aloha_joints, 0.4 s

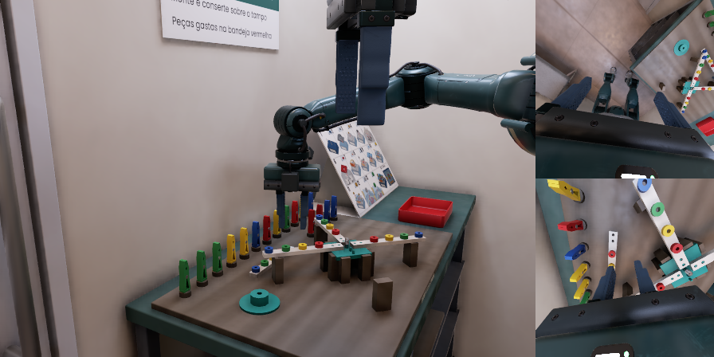R joints 101 68 -113 94 -86 78 126, 455 -402 96, 0 0 -100, -98 18 0, 34. L joints 142 13 -118 87 -40 84 -121, 416 34 362, 0 0 -100, 0 -100 0, 110. Torso joints 454. Base. Camera 492 433 387, 2 -97 -23, -100 -1 -1
[2.472, 0.232, -2.058, 1.523, -0.691, 1.474, -2.120, 1.00, 1.771, 1.187, -1.970, 1.649, -1.507, 1.354, 2.193, 0.31, 0.454, 0.000, 0.000, 0.000]

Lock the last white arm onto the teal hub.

[2.473, 0.233, -2.057, 1.526, -0.691, 1.474, -2.119, 1.00, 1.709, 1.092, -2.011, 1.497, -1.483, 1.257, 2.473, 0.31, 0.454, 0.000, 0.000, 0.000]
